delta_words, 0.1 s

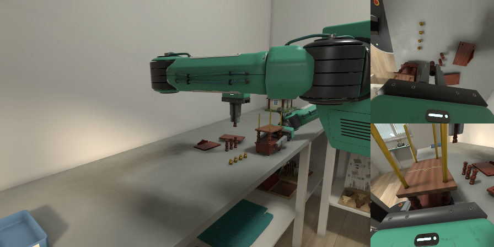R 354 328 986, -73 26 -64, -66 -1 75, 72. L 203 220 972, 0 100 -1, -66 0 75, 13. Base. Camera 371, -1 23 97, 100 3 0

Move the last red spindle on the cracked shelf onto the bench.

R down 3 tipaway 0 close 10 L left 33 down 38 away 9 tipaway 0 close 13 B500500500
